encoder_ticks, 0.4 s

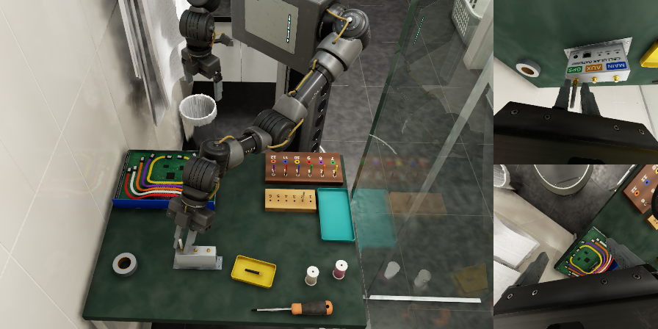R joints 142 -8 -129 101 -34 43 -158, 456 12 236, 0 0 -100, 0 100 0, 110. L joints 60 -1 -6 51 25 -79 -9, 818 280 91, 53 11 -84, -20 98 0, 20. Torso joints 654. Camera 1111 763 1077, -47 -42 -77, -66 75 0
3664,1961,580,3196,1659,2535,250,110,2736,2035,1984,2634,2335,1146,1940,20,654

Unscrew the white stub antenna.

3664,1961,580,3195,1659,2535,250,110,2758,2027,2278,2613,2029,1110,1664,20,654
